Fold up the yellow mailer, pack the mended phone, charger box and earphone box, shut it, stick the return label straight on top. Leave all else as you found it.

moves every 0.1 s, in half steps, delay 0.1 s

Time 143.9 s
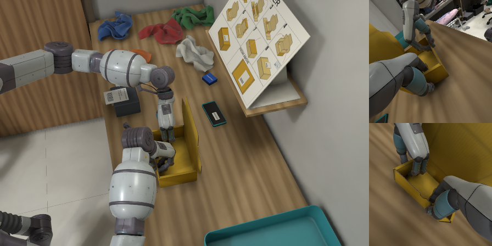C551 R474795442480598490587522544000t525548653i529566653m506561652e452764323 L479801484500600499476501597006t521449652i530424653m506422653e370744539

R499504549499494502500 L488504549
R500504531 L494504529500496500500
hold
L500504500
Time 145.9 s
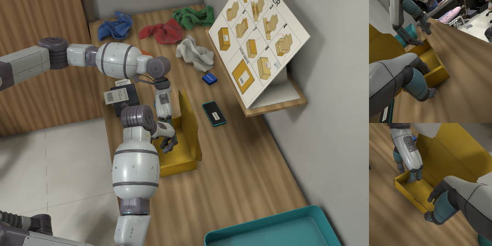C551 R474777449481598489584522550034t522531654i530585654m506585654e457757333 L477798493500600500471500596030t521466653i530415655m506416654e365741542

R526470393506476493500 L501440498e504476509
R528478387506476493500 L501440498e504478507
R528482387508476494500 L500440500
R529480390508474494500 L496440507500498500500
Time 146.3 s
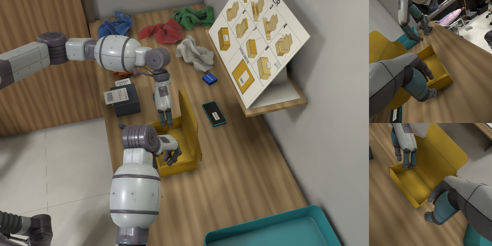C551 R480771428488599491575514564034t521531654i530585654m506585654e456753310 L477785493500600500471500596030t521467653i530417655m506416654e366737544

R530482388506474493500 L489444518500490500500
R530480388506476493500 L484444529500484500500
R528480387508476494500e449460378 L480448536499478502500
R527480389508474494500e444454380 L476452539499476502500
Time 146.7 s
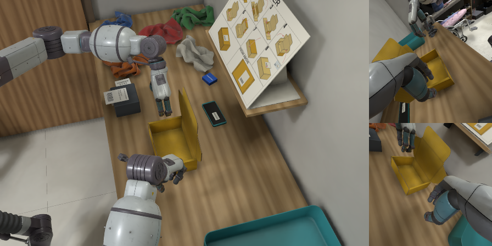C551 R486767405495600495563507577034t521531654i530585654m506585654e448748284 L475773497500600500463500593030t521467653i530417655m506416654e363732547

R528482387508474494500 L476456541500476500500
R526484401505478495500 L479460538500478500500
R516492442503488497500 L487478523
R507498483 L496494507
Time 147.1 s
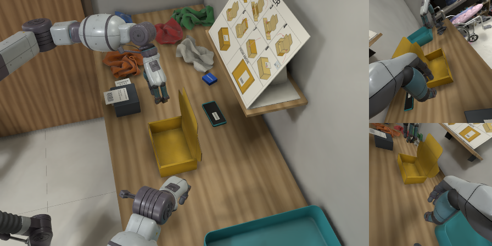C551 R492763383500600500549500587034t521531654i530585654m506585654e436738261 L470764505500600500449500586030t521467653i530417655m506416654e353726552

hold
hold
hold
hold
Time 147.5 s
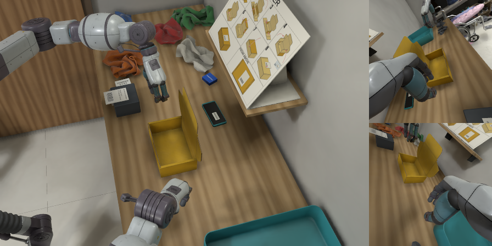C551 R492763383500600500549500587034t521531654i530585654m506585654e435737259 L470764505500600500449500586030t521467653i530417655m506416654e352725552

R496498499 L498498499
L498498501
L498498501
hold
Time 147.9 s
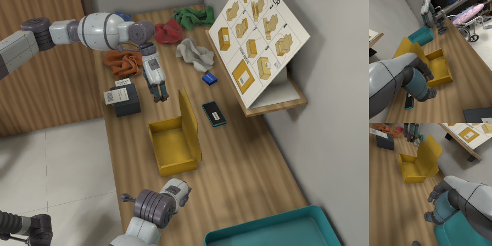C551 R492763383500600500549500587034t521531654i530585654m506585654e435737259 L470764505500600500449500586030t521467653i530417655m506416654e352725552

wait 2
B501503500
B504509500
R499500502 B507517500
B511524500
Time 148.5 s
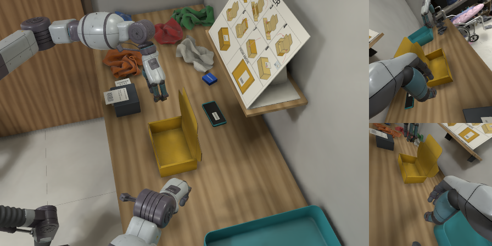C551 R492763383500600500549500587034t521531654i530585654m506585654e435737260 L470763506500600501449499586030t521467653i530417655m506416654e352725554

B513529500
B514533499
B515534499
B514533499
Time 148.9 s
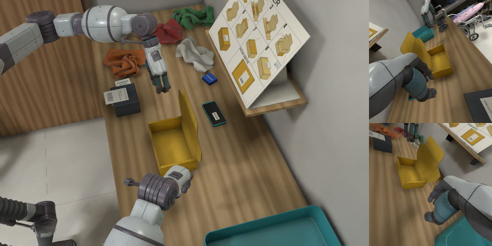C551 R494763397500600500549500587034t521531654i530585654m506585654e436737273 L472764519500600500449499586030t521467653i530417655m506416654e354725566

B513530500
B511525500
B509519500
B505512500
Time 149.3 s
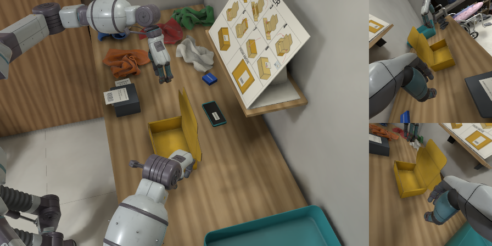C551 R495763410500600500549500587034t521531654i530585654m506585654e438737286 L474764533500600500449500586030t521467653i530417655m506416654e356725580

hold
hold
hold
hold
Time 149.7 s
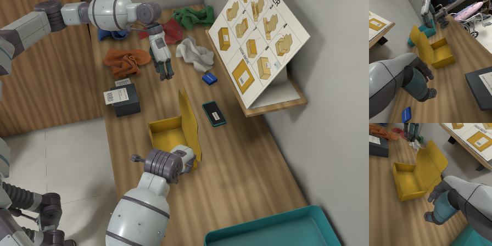C551 R496763414500600500549500587034t521531654i530585654m506585654e439737290 L474764536500600500449500586030t521467653i530417655m506416654e357725583

hold
hold
hold
hold
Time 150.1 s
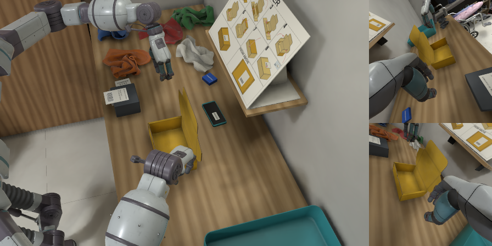C551 R496763413500600500549500587034t521531654i530585654m506585654e439737289 L474764536500600500449500586030t521467653i530417655m506416654e357725583

hold
Lt500503501i500494500m500499500
Lt499523503i500473499m500484501
Lt499549497i500451492m499457496
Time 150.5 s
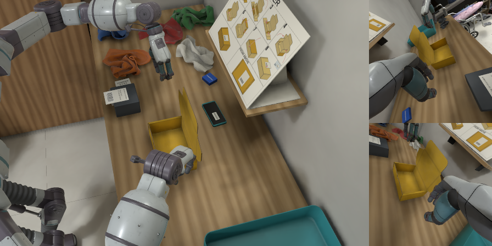C551 R496763413500600500549500587034t521531654i530585654m506585654e439737289 L474764536500600500449500586031t521468653i530416655m506416654e357725583

Lt500564482i500439480m500443487
Lt498551477i500451477m500445478
Lt500530479m501468483
Lt501512489m500485490
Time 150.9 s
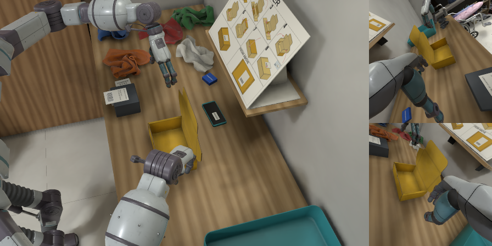C551 R496763413500600500549500587034t521531654i530585654m506585654e439737290 L474764536500600500449500586119t521533641i530351638m506358643e357725583

Lm500493495
Lt501498501m500498500
L521516508500502500500t500493507i500504503m500503504
L552542521500506500500t500489510i500507507m500508508
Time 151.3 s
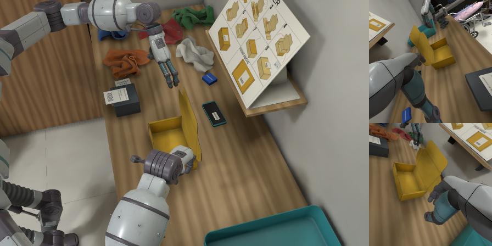C551 R496763413500600500549500587034t521531654i530585654m506585654e439737290 L474764536500600500449500586119t521544631i530341631m506341633e357725583

L577562530500510500500t500488509i500510509m500510509
L584566534500510500500t500496504i500511510m500505505
L583564529500508500500i500505504m500506504
L583562523501508498500t500501499i500504503e585520457
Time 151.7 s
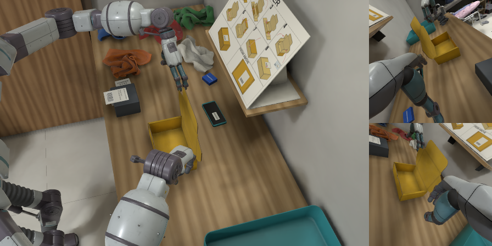C551 R496763413500600500549500587034t521531654i530585654m506585654e439737290 L488774542499600499454500589119t521532641i530351640m506351642e370731578

L587560510501508498500t500500499m500503502e589514450
L591556494501508498500t500498500e595514442
L592552476502508499500t500498501e595512435
L589548463502506499500t501500500e594508433
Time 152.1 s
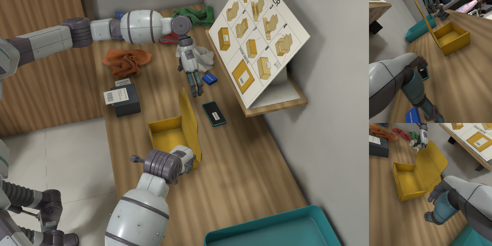C551 R496762413500600500549500587034t521531654i530585654m506585654e439737290 L505787544500600498459502591119t521532641i530355643m506354644e389735567

L582538450503504497500t500498501i500503502m500502501e583504434
L571532441i500500501m500499500e569504438
L554522432502502499500t500497501i500501500m500501500e554504449
L539516428t501500500i500499499m500499499e538506461
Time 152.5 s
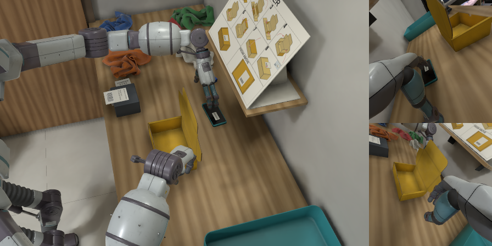C551 R496763413500600500549500587034t521531654i530585654m506585654e439737290 L523796535500600498462501593119t521529642i530356644m506355645e407737553

L531510426
L525506426t500501500m500499500
L516506442
L508502473
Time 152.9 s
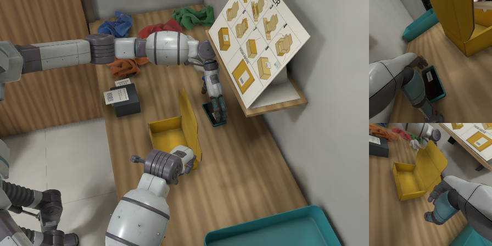C551 R496763413500600500549500587034t521531654i530585654m506585654e439737290 L530799519500600499463501593119t522529642i530355644m506354644e414738545

hold
L499500502
hold
hold
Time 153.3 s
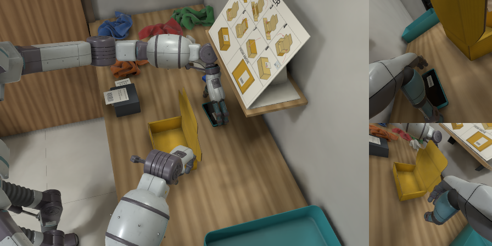C551 R496763413500600500549500587034t521531654i530585654m506585654e439737290 L531799516500600499463501593119t521529643i530355644m506354645e414739544

hold
L502502501
hold
hold
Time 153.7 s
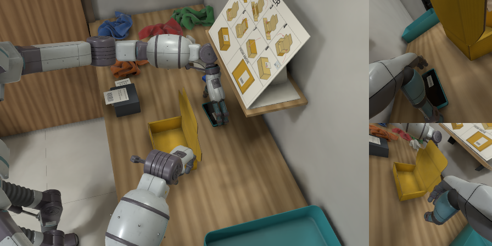C551 R496763413500600500549500587034t521531654i530585654m506585654e439737289 L531799516500600499463501593119t521529643i530355644m506354645e414739543

L500502500
L502514499
L505526495
L504534495
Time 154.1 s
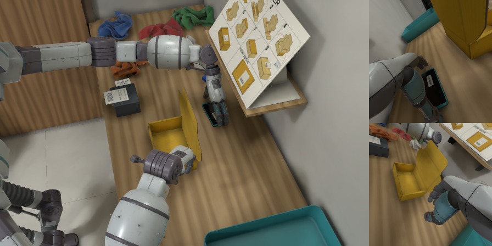C551 R496763413500600500549500587034t521531654i530585654m506585654e439737290 L531801516500600499463501593119t521529643i530355644m506354645e415739543

L502532499
L499520502
hold
hold
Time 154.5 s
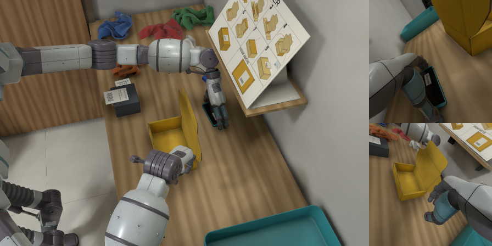C551 R496762413500600500549500587034t521531654i530585654m506585654e439737290 L532805515501600499463501593119t521529643i530355644m506353644e416741541

Lm500501501
Lt500498502i500500501m500502502
L500510500t500495503i500503503m500505504
Li500505503
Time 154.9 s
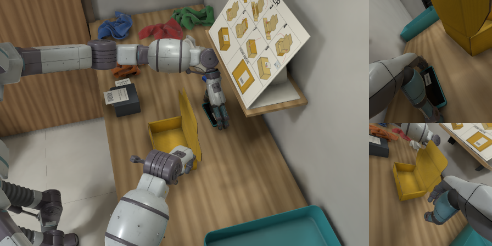C551 R496763413500600500549500587034t521531654i530585654m506585654e439737290 L532805515501600499463501593119t521529643i530355644m506354645e415741541

Lt500494503i500506504m500506504
Lt500496502i500505503m500508504
Lt500495503i500504503
Li500505503m500509504
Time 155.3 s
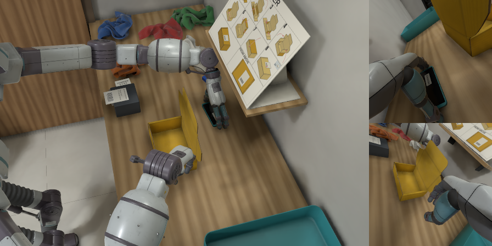C551 R495763413500600500549500587034t521531654i530585654m506585654e439737290 L532804515501600498463502593119t521528644i530361648m506355647e415741541

Lt500494503i500506503
Li500507504m500509504
Lt500494503i500507504m500509504
Lt500494503i500508504m500510504
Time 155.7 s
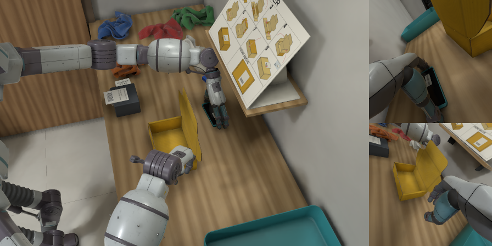C551 R495763413500600500549500587034t521531654i530585654m506585654e439737289 L532804515501600498463502593119t521527645i530365651m506356649e415741541

Lt500492504i500509503m500510504
Lt500490505m500510504
Li500502501m500510504
Lt500495501m500510503
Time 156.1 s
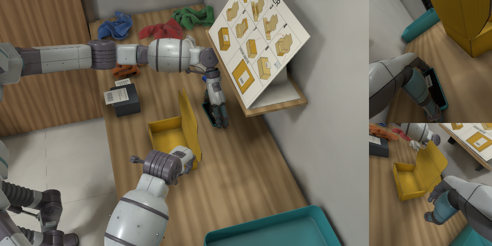C551 R495762413500600500549500587034t521531654i530585654m506585654e439737289 L532803514502600497463503593119t521526647i530370653m506359651e415741541

L498522506t500495501m500511503
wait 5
Lm500507501
Lt500492503i500505502m500508502
Lt500488504i500507503m500510502
Lt500486504i500509503m500511502
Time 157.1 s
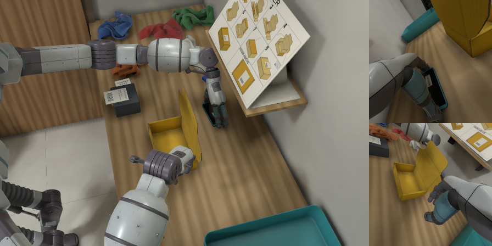C551 R495762413500600500549500587034t521531654i530585654m506585654e439737290 L532803515502600498463503593119t521524647i530369653m506359651e415741541

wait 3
L499514504
L499506502
L499498502
L498490506
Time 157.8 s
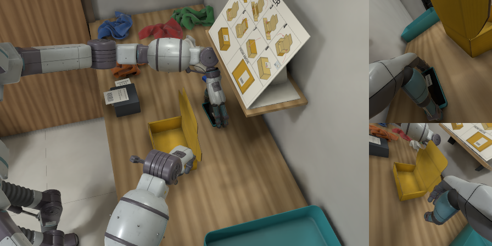C551 R496763413500600500549500587034t521531654i530585654m506585654e439737290 L532803515501600498463502593119t521521648i530367652m506362651e415741541

L493482519
L485474533e484482527
L471478552
L459484563
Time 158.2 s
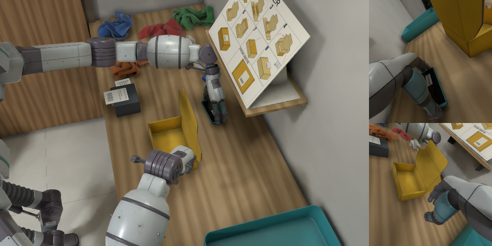C551 R496763413500600500549500587034t521531654i530585654m506585654e439737289 L530800519500600499463501593119t522519649i530367652m506365652e414739544

L450490567t500495501i500505501m500503501
L446486568t500497501
L450484552t500506500i500497499m500499501
L470488525t500505501i500500499m500502501
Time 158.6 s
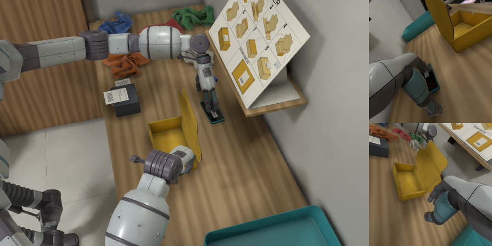C551 R496763413500600500549500587034t521531654i530585654m506585654e439737289 L520797532500600499463501593114t521510651i530379656m506371653e404739554

Lt500503501i500502499m500505501
L503502497500502500500t500497501m500504500
Lt500495501i500503499m500505500
Lt500493502i500504500m500506500
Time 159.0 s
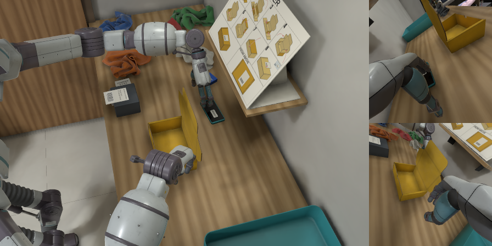C551 R496763413500600500549500587034t521531654i530585654m506585654e439737289 L517795535501600499463501593117t521514652i530380655m506374654e400739557

Lt500493501i500505500m500506500
Lt500495501i500506500m500506500
Li500505500m500506500
Li500505500m500506500
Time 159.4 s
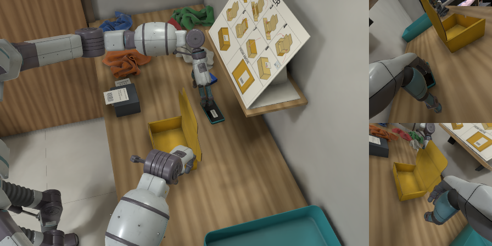C551 R496763413500600500549500587034t521531654i530585654m506585654e439737290 L517795535501600499464501593102t521506654i530386655m506381654e401739557

Lt500498499i500506500m500506500
L500500500t500497499i500505500m500505500
Lt500496500i500505500m500505500
Lt500495500i500505500m500505500
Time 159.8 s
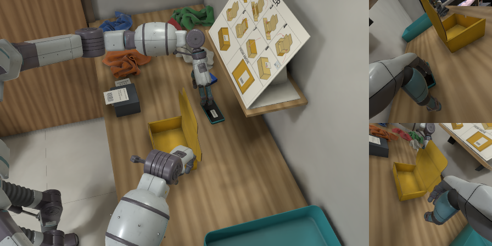C551 R496763413500600500549500587034t521531654i530585654m506585654e439737290 L517795535501600499464501593092t521503653i530393654m506389654e401739557

Lt500494500i500505500m500505500
Li500505500m500505500
Lt500495500i500505500m500505500
Lt500495500i500505500m500505500
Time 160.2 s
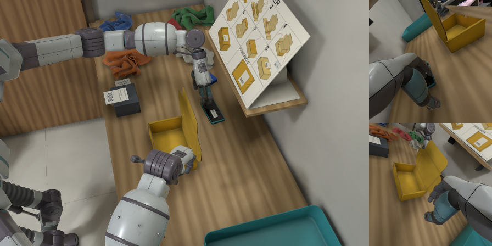C551 R496763413500600500549500587034t521531654i530585654m506585654e439737290 L517795535501600499464501593079t522496653i530399655m506395654e401739557

Lt500494500i500505500m500505500
Lt500495500i500505500m500505500
Lt500495500i500505500m500505500
Lt500495500i500505500m500505500
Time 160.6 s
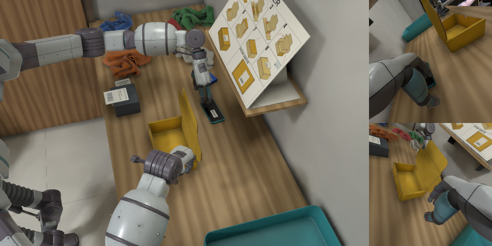C551 R496763413500600500549500587034t521531654i530585654m506585654e439737290 L517795535501600499464501593067t522490653i530405655m506401654e401739557

Lt500494500i500505500m500505500
Lt500494500i500505500m500504500
Lt500495500i500505500m500504500
Lt500495500i500505500m500504500
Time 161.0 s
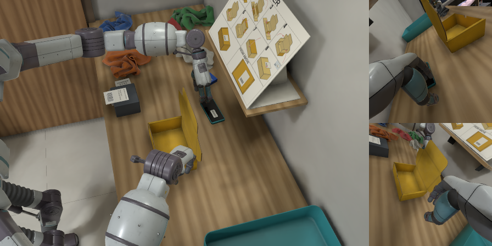C551 R496763413500600500549500587034t521531654i530585654m506585654e439737290 L517795535501600499464501593054t522484653i530412655m506407654e401739557

Lt500495500i500505500m500504500
Lt500495500i500505500m499504500
Lt500498500i500490500m499495500
L505502497t500503500i500485500m500491500
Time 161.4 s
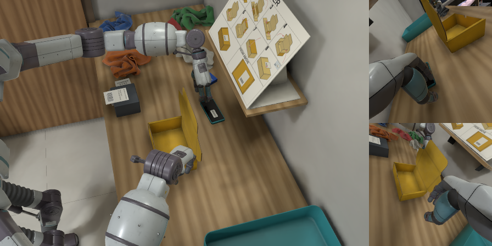C551 R496763413500600500549500587034t521531654i530585654m506585654e439737290 L517795535501600499464501593042t522478653i530418655m506412654e401739557

L510502493t500508500i500483500m500488500
L513502491t500510500i500487500m500489500
L511502491500498500500t500511500i500489500m500489500
L511504491t500511500i500489500m500489500
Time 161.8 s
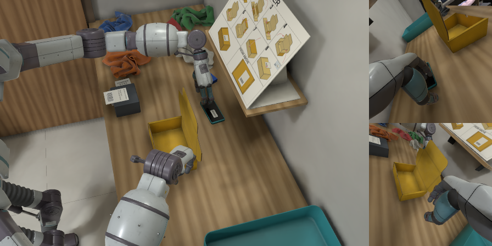C551 R496763413500600500549500587034t521531654i530585654m506585654e439737290 L519796534501600499464501593064t522484653i530400655m506400654e402739555

L513504489t500512500i500489500m500489500
L527506477498500499500t500512500i500489500m500489500
L536510462498498499500t500511500i500489500m500489500
L536512452t500511500i500490500m500489500
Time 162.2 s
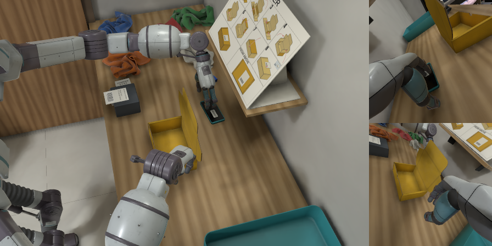C551 R496763413500600500549500587034t521531654i530585654m506585654e439737290 L522796531501600498463502593093t521499653i530385655m506386654e406739552

L528510452t500510499i500493500m500489500
L522508452t500510498i500491498m500489499
L516508459t500510496i500490496m500489497
L509504474t500511494i500489494m500489495
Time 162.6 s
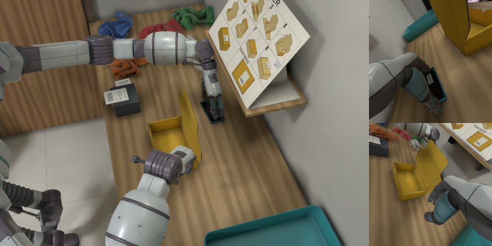C551 R496763413500600500549500587034t521531654i530585654m506585654e439737290 L528799521501600498462502592119t521512652i530373654m505371654e412740546

Lt499512493i500488492m500489493
Lt497509494i500487492m500491494
hold
Lt501502498i500496497
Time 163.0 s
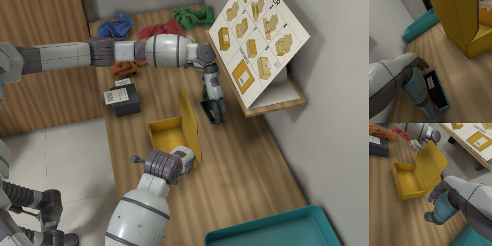C551 R496763413500600500549500587034t521531654i530585654m506585654e439737290 L530799518501600498462502592119t520526645i530360648m505358647e413741544

L500502500
L500506500
L501512502
L501518504
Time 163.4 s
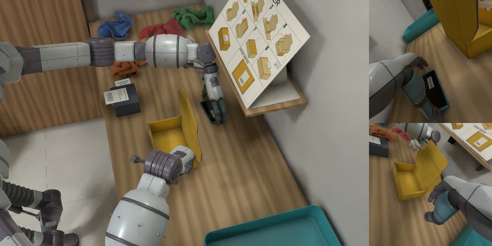C551 R496763413500600500549500587034t521531654i530585654m506585654e439737290 L530800518501600498462502592119t521527643i530356645m505355646e413741544

L499522502e500502500
L500522500
L499514502
L500504500
